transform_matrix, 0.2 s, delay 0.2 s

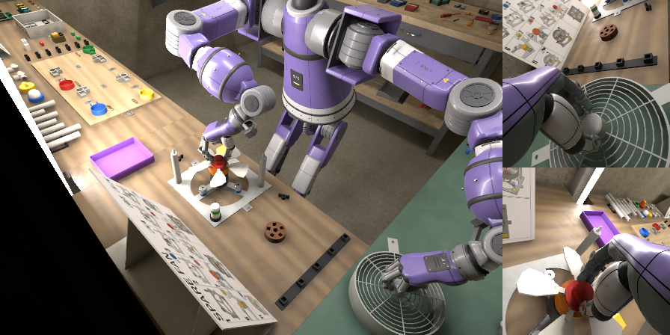R 425 43 113, 0 1 -100, 58 -82 -1, 23, tips 5 27 123, 25 63 125, 12 67 125, -10 41 56. L 363 593 81, 0 0 -100, -62 78 0, 38, tips 15 -21 125, 23 -74 125, 6 -74 125, -10 -40 66. Base. Camera 841 567 727, -52 -49 -70, -72 70 4
right matrix: 0.817 0.577 0.002 0.425 0.577 -0.817 0.014 0.043 0.009 -0.010 -1.000 0.113; gripper: 0.023; thumb: 0.005 0.027 0.123; index: 0.025 0.063 0.125; middle: 0.012 0.067 0.125; ring: -0.010 0.041 0.056
left matrix: -0.785 -0.620 0.002 0.363 -0.620 0.785 0.001 0.593 -0.002 0.000 -1.000 0.081; gripper: 0.038; thumb: 0.015 -0.021 0.125; index: 0.023 -0.074 0.125; middle: 0.006 -0.074 0.125; ring: -0.010 -0.040 0.066
base: 0.000 0.000 0.000

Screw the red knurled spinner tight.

right matrix: 0.820 0.572 -0.002 0.423 0.572 -0.820 0.013 0.042 0.006 -0.012 -1.000 0.121; gripper: 0.035; thumb: 0.011 0.021 0.123; index: 0.024 0.073 0.125; middle: 0.010 0.073 0.125; ring: -0.010 0.040 0.061
left matrix: -0.785 -0.620 0.003 0.363 -0.620 0.785 0.002 0.593 -0.003 0.000 -1.000 0.070; thumb: 0.015 -0.020 0.125; index: 0.023 -0.073 0.125
base: 0.000 0.000 0.001
